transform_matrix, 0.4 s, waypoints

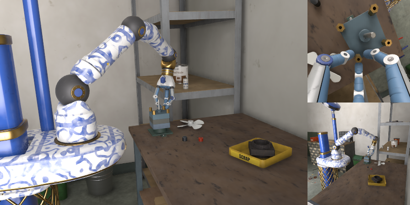R 459 285 118, -21 -21 -96, -55 83 -6, 22, tips 0 -19 146, 17 10 147, -16 9 147. Base. Camera 117 -959 420, 22 95 -21, 97 -24 -5
matrix: -0.810 -0.548 -0.209 0.459 -0.510 0.834 -0.209 0.285 0.290 -0.063 -0.955 0.118; gripper: 0.022; thumb: 0.000 -0.019 0.146; index: 0.017 0.010 0.147; middle: -0.016 0.009 0.147
base: 0.000 0.000 0.000

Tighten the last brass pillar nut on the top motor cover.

matrix: -0.045 -0.978 -0.205 0.460 -0.973 0.090 -0.214 0.284 0.228 0.190 -0.955 0.118; middle: -0.017 0.009 0.147
